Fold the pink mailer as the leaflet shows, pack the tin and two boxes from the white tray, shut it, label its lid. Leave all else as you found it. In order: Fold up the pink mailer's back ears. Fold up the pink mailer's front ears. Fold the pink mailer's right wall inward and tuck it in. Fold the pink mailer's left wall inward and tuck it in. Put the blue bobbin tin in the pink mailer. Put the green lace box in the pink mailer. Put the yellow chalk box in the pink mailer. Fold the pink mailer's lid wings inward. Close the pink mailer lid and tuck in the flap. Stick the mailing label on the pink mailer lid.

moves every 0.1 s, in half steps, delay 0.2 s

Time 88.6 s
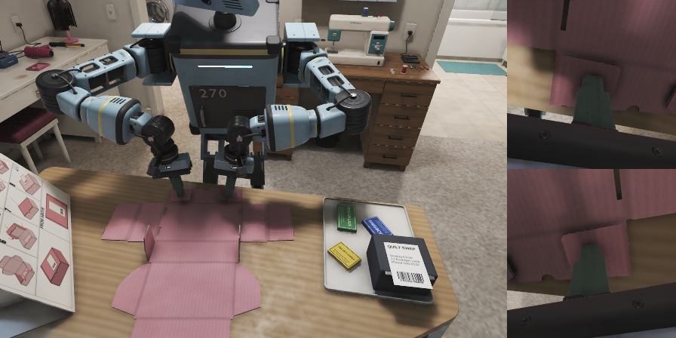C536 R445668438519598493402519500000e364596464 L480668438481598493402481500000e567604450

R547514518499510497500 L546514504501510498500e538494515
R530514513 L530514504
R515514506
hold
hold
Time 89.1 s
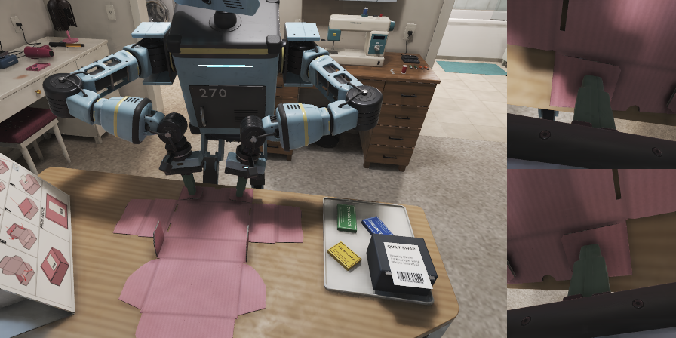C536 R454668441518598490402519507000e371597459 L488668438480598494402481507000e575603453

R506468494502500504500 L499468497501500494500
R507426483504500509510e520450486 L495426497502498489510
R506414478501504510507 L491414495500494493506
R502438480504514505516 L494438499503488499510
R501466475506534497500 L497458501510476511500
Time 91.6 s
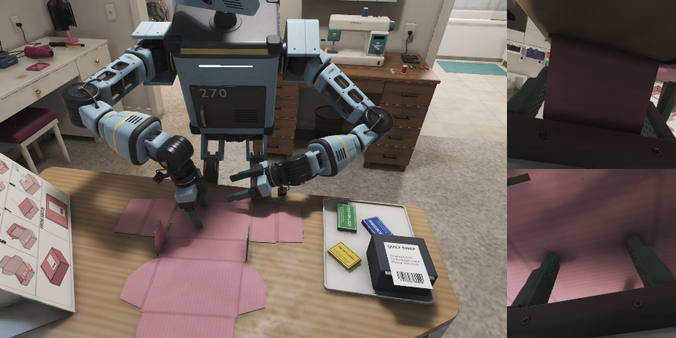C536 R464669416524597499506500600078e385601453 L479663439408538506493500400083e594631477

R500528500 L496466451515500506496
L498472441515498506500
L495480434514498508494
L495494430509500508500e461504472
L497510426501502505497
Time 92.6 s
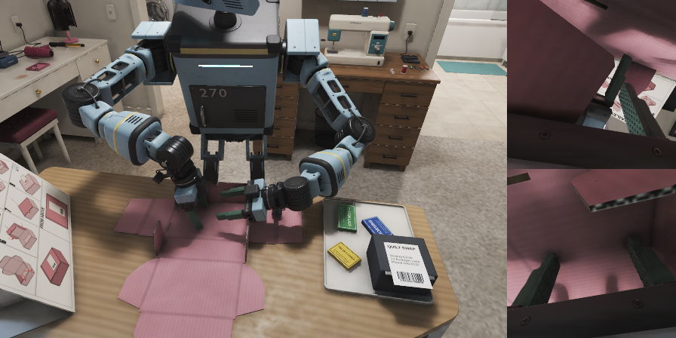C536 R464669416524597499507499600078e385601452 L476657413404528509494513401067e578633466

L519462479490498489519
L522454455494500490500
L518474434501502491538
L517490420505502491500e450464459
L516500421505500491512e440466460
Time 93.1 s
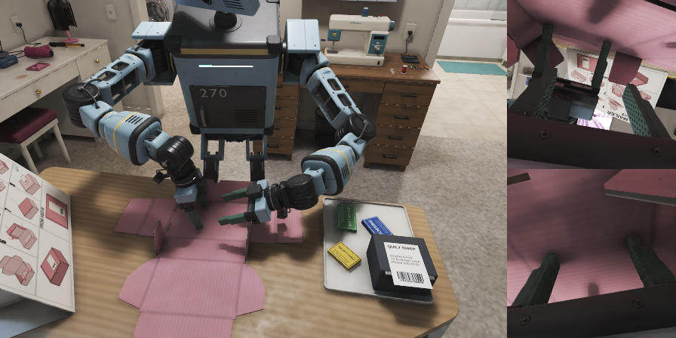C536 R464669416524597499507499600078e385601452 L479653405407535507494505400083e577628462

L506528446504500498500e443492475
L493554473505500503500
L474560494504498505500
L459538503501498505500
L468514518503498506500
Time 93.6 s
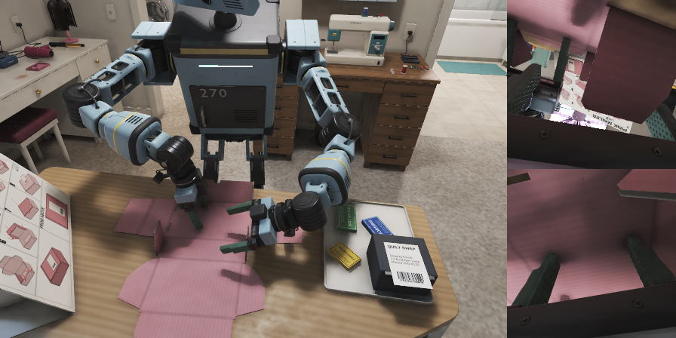C536 R464669416524597499507499600078e385601452 L481657390408538511493510401109e562624454

L487488530505498508500
L504466544510502511500
L506454557513506513500
L507460571519510511500e554504523
L508472577521510508500
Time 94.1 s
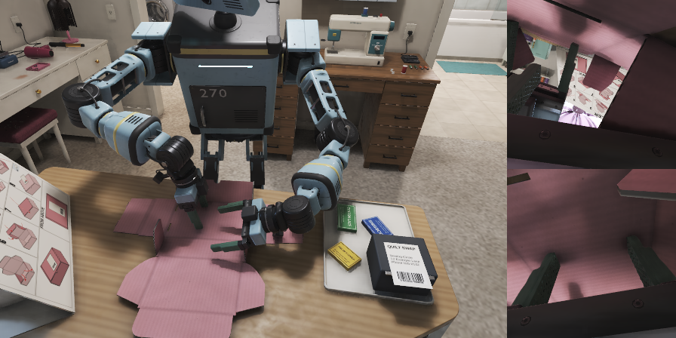C536 R464669416524597499507499600078e385601452 L475657396406531511493513401110e564629457

L508492577519508504500
L507510571515506502500
L504522556
L503530541
L501532533
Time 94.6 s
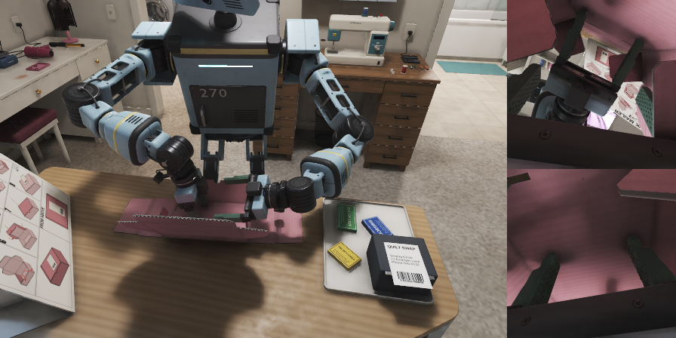C536 R464669416524597499507499600078e385601452 L477649415405524521485524404109e577630464

L502532529508502502500
L502526517
hold
hold
L500520500498498503500
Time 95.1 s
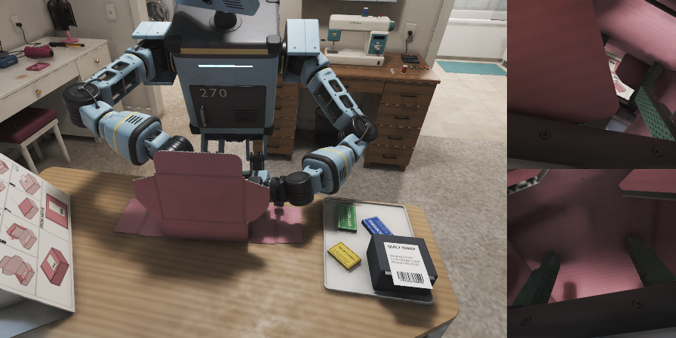C536 R464669416524597499507500600078e385601452 L478653424406525521484523404109e582633468

L498526499492498505480
L496524491502496501500
L496522484515496497467
L497524477514494496500
L497526473505496499468e484502491
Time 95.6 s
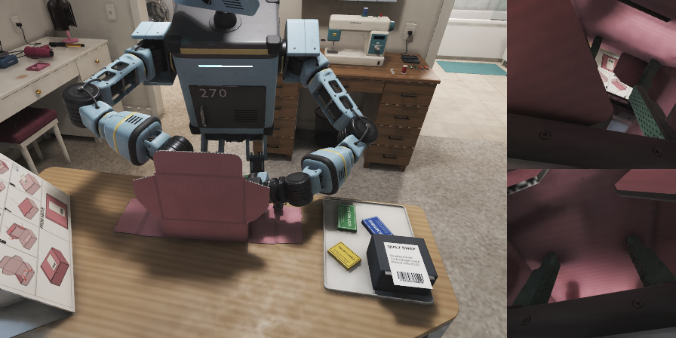C536 R464669416524597499507499600078e385601452 L477655423405526519485516402089e582634469

L497532470494494499500e487502495
L496536467483494497469e489508498
L498540471474496496500
R499522502497498501486 L498540476472498497500
R495484504493498500500 L496534484479498499500
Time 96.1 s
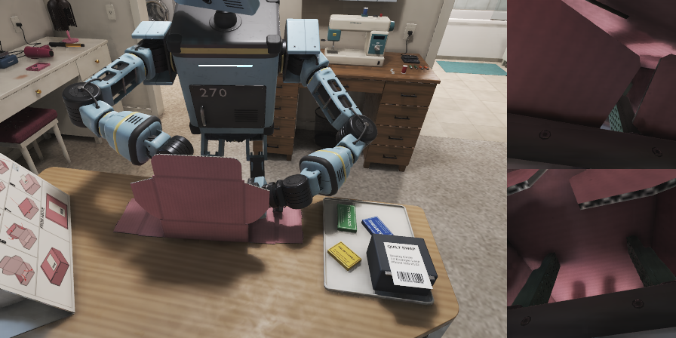C536 R464669416524597499507500600078e385601452 L476658416406532512492514401028e580632466

R489442507488500500475
R486404501487500499500e466442510 L496528491
R479404504487496502488e470440512
R461424503487480506500e464454518
R439452501488464509491e452470527
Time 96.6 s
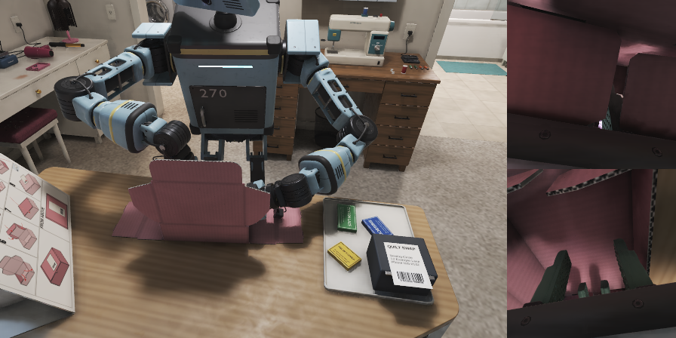C536 R462658417524597493506506600050e380595454 L476659413407537506493500400021e580632466

R419474499490450513500e443482534
R410484496489442515490e446486536
R406492494490440517500
R408492495491440516492
R412500495493440517500
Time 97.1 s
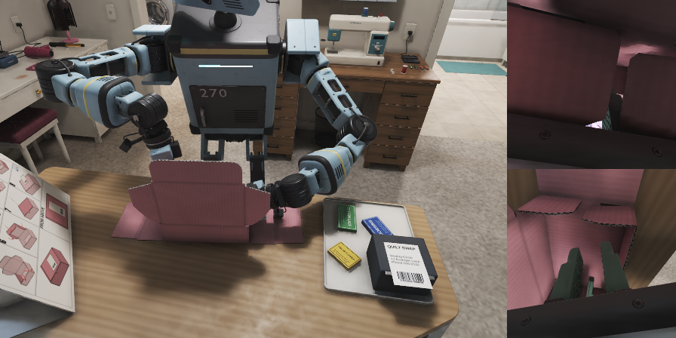C536 R444644419519597488470518594019e367587462 L476659413407537506493500400021e579631466

R417508495495440516497
R422522494499440518500
R425536493501438519500e478506522
R432546493505436519500e488504512
R435550492507438520493
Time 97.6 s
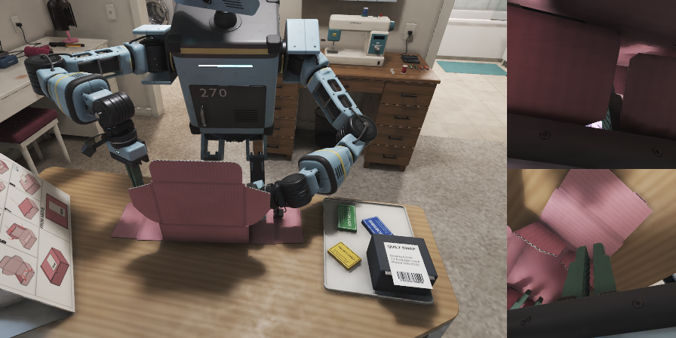C536 R421645418511599488422516561006e355587472 L476659413407537506493500400021e579631466

R437556493508438521500
R441562493509442519500
R459568495509460512500
R480570495509478508500
R493558496
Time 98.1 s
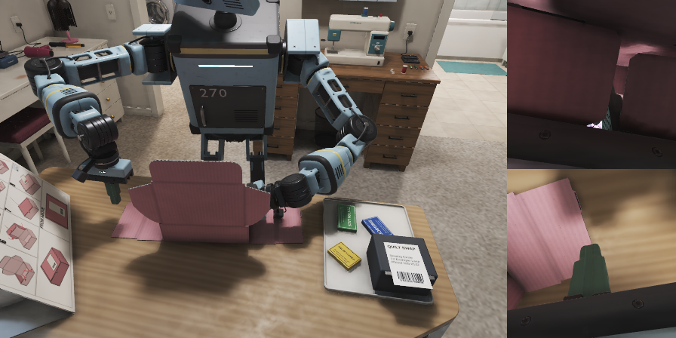C536 R403658417498600496400498509000e353591474 L476659413407537506493500400021e579631466

R499540497
R499520497
hold
hold
R504506481500498500500
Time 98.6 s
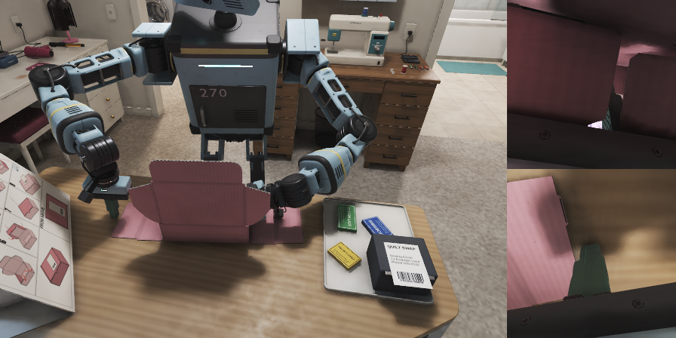C536 R401670417495600499400495499000e355596472 L476659413407537506493500400021e579631466

R509504468500494500500
R516504472e522496478
R520504486497498501500
R516502493480500498500
R509500496464498495500
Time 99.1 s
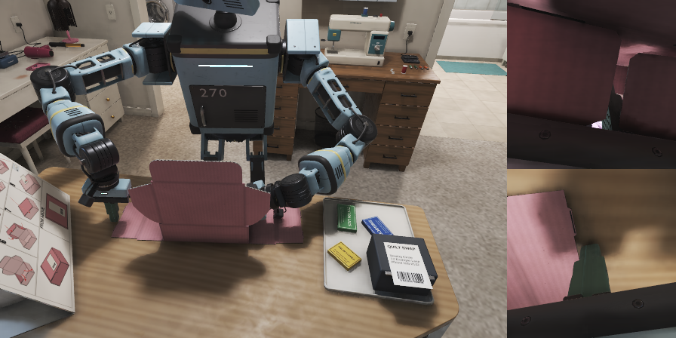C536 R402670414494600500400494496000e358596469 L476659413407537506493500400021e579631466

R509500496456496492500
R509498496457498491500
R511490497473510475500
R514480499489520459500
R516472500497518450500
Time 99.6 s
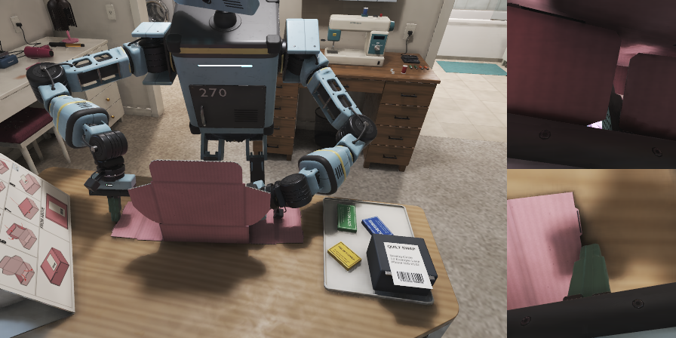C536 R403669413496595469400495498000e350596478 L476659413407537506493500400021e579631466

R516470500499510446500e468496551
R521468501497504445500
R526466499498500448500
R529466498501496452500 L498526499
R532466498504492458500
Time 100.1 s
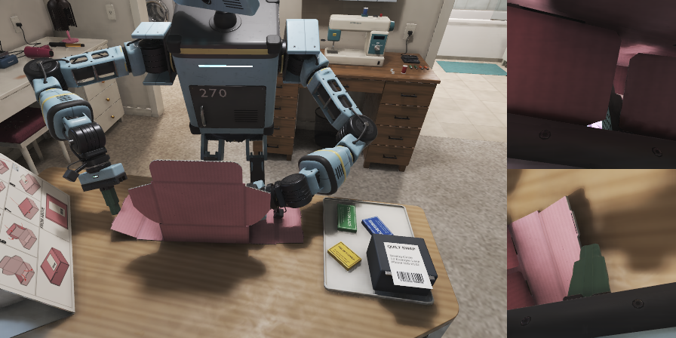C536 R405662413531587462408537509000e341597491 L476659413407537506493500400021e580631466

R536466498506490466500
R540468496505490473514
R545478494505488480500
R550488494508486486536
R556498496509488493500
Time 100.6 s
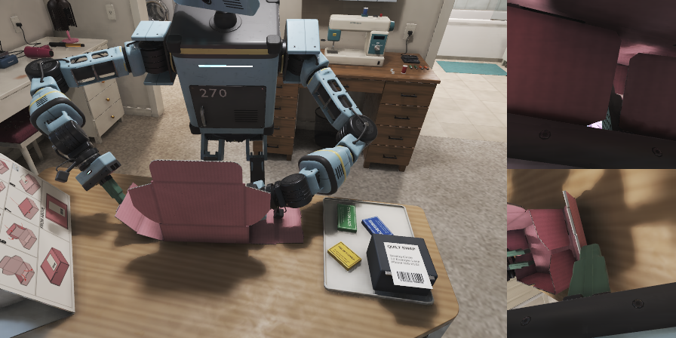C536 R413652413561572467425566505000e340599494 L476659413407537506493500400021e580631466

R560504496505492499529e524500459
R563504495504496500500e523496460
R561504494500500500500e523496465
R560512489493508500500
R559516483485516503505
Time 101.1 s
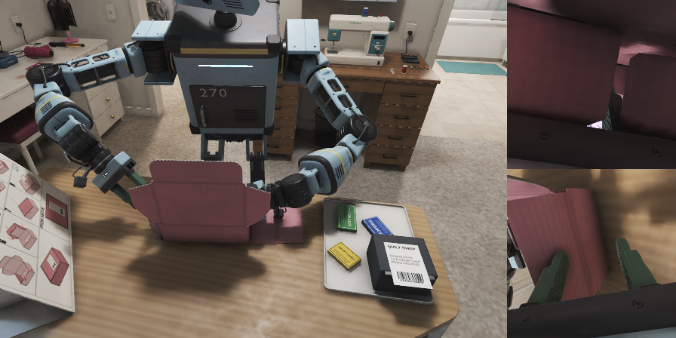C536 R428650412568569477429571502055e345600485 L476659413407537506493500400021e579631466

R555512481480520502500
R554496479479518504507
R543500479482514519500
R528508477484512539500
R514510476486512547500e550486446
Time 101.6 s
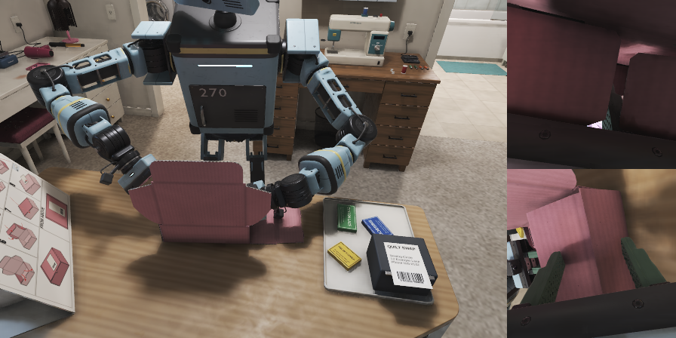C536 R443652409563566459428570502066e350598478 L476659413407537506494499400021e579631466

R508512482491508546500e551480449
R505514487497504545496e551478453
R501518491500502544500e553482457
R500522493500500547490e561480455
R492532493501500558500e582478448
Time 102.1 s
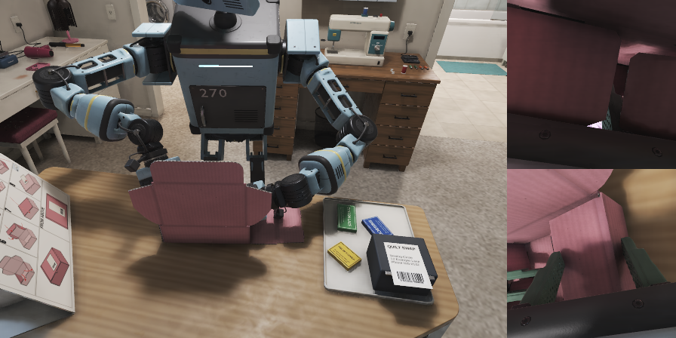C536 R447654406531580449407537503064e363594465 L476659413407537505494499400021e580632466

R490536494501500566492e596480447
R478532494503500562500
R475528495501500545490
R475528495492500509477
R485528494484496479462
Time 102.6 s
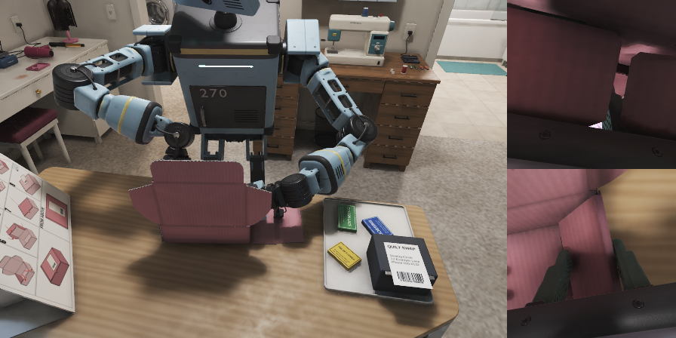C536 R445661406487585450401486503046e383589453 L476659413407536505494500400021e580632466

R496524495484496468500
R502518497487498471500
R500518496492502486500
R499518497496504500500
hold
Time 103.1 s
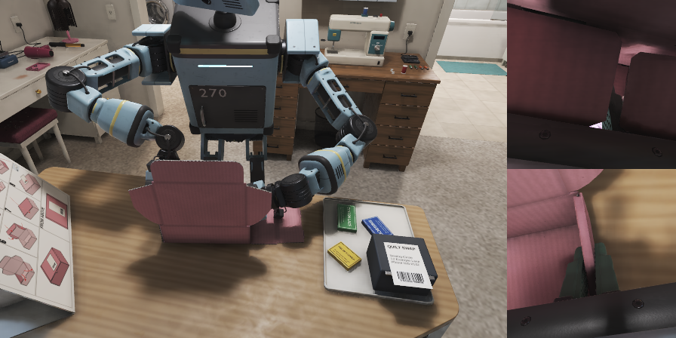C536 R441662405499580440400500502009e373592458 L476659413407536505494499400021e580632466

hold
R499528497498502503508e510508494
R499536497
R499542497499502502508
R499542497
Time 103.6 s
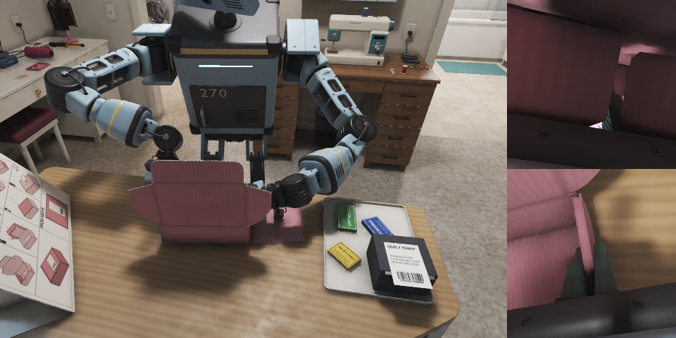C536 R441662405499579439400501503009e373593458 L476660413407537505494499400021e580632466

R499538497
R499542497
hold
R500538496
hold
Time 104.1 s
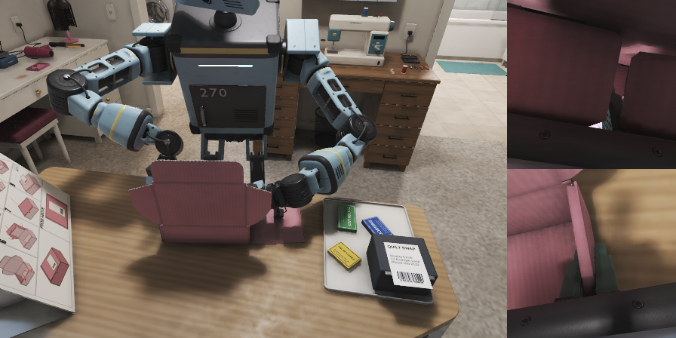C536 R441666405499579439400501503009e373595457 L476659413407537506494499400021e579632466

hold
R499526495
R499516495496500502510
R500504496496500502505
R499496495495502504481
R499494495
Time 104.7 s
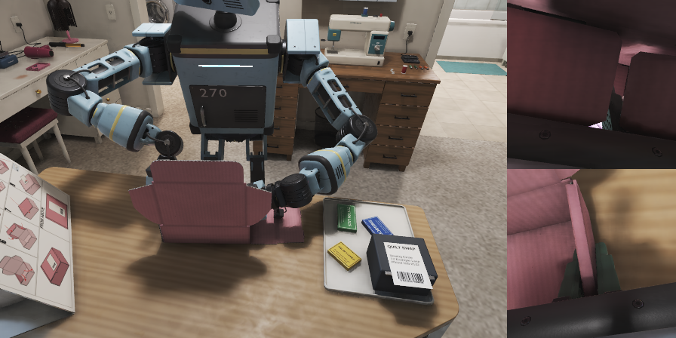C536 R441666405500580440400501503019e373595458 L476659413407537506494499400021e580632466

R501494494
hold
hold
hold
R499508495496502500508e504500498
